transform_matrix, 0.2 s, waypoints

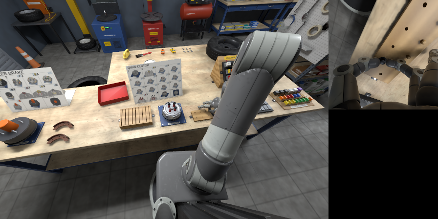R 458 -243 19, 0 0 -100, 79 61 0, 13, tips 0 -20 158, 30 118 162, 0 16 160, -30 118 163. Camera 12 154 745, 58 -2 -82, -4 -100 0
matrix: -0.609 0.794 0.002 0.458 0.794 0.609 -0.004 -0.243 -0.005 -0.001 -1.000 0.019; gripper: 0.013; thumb: 0.000 -0.020 0.158; index: 0.030 0.118 0.162; middle: 0.000 0.016 0.160; ring: -0.030 0.118 0.163

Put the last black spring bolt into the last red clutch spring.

matrix: -0.619 0.786 -0.001 0.458 0.786 0.619 -0.005 -0.243 -0.003 -0.004 -1.000 0.018; gripper: 0.000; thumb: 0.000 -0.017 0.157; index: 0.030 0.110 0.169; middle: 0.000 0.012 0.158; ring: -0.030 0.110 0.169
